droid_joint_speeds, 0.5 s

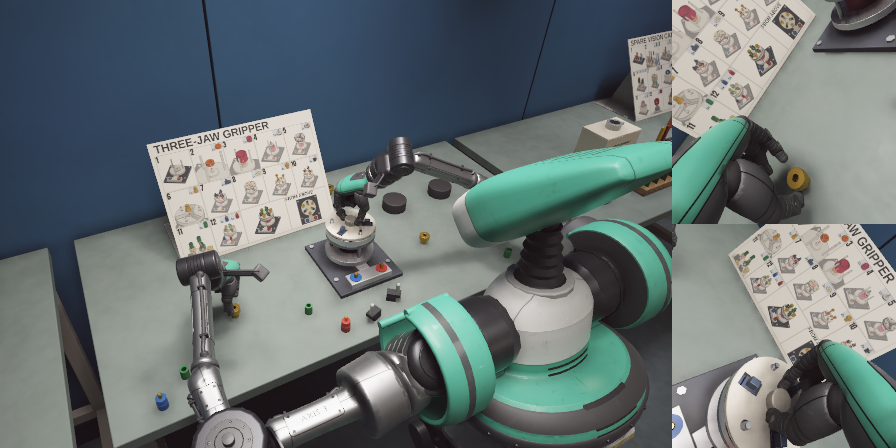R joints 93 14 -62 97 55 -90 39, 534 80 128, 3 -4 -100, 84 54 0, 12, tips 16 29 124, 16 66 126, 6 45 63, -10 43 56, -22 42 51. L joints 137 96 -118 110 99 -61 -17, 483 394 48, -1 -1 -100, -87 49 0, 23, tips 15 -20 125, 15 -73 125, 6 -43 74, -10 -40 66, -22 -39 59. Torso joints 163. Base. Camera -258 560 840, 69 -38 -62, -47 -88 2

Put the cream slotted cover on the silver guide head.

[0.02, -0.01, 0.02, -0.01, 0.02, -0.02, -0.01, 0.81, 0.000, -0.023, 0.004, -0.002, 0.025, 0.004, 0.000, -0.001, 0.004, 0.001, -0.001, 0.004, 0.000, -0.001, 0.003, 0.13, 0.02, -0.20, 0.00, -0.04, 0.07, -0.04, 0.86, 0.000, -0.015, 0.000, 0.000, 0.008, 0.000, 0.000, 0.000, 0.000, 0.000, 0.000, 0.000, 0.000, 0.000, 0.000, -0.001, 0.000, 0.000, 0.000]
